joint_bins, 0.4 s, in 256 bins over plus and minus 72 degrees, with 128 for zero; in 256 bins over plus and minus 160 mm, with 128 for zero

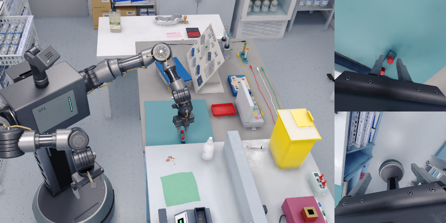R joints 124 8 -113 83 -77 35 162, 555 -100 253, 0 0 -100, 0 -100 0, 110. L joints -52 125 18 95 -49 17 104, 467 551 46, 0 0 -100, 32 95 0, 36. Torso joints 723. Base. Camera 1319 -423 1532, -49 49 -72, 68 74 4

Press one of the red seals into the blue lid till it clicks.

128 128 128 128 128 128 128 255 128 128 128 128 128 128 128 0 128 128 128 128
